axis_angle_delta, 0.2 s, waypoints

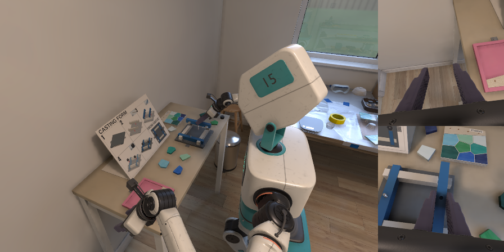R 452 -471 77, 64 -9 -77, -14 -99 0, 20. L 514 315 158, 64 -9 -77, -14 -99 0, 50. Base. Camera 178 659 844, 24 -79 -57, -96 -29 0

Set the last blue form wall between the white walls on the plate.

right position: -0.1 0.1 -0.4; gripper: 0.0
left position: 0.0 0.0 0.0; rotation: 0.59 -0.79 0.18 0.1
base: 0.0 0.0 0.0
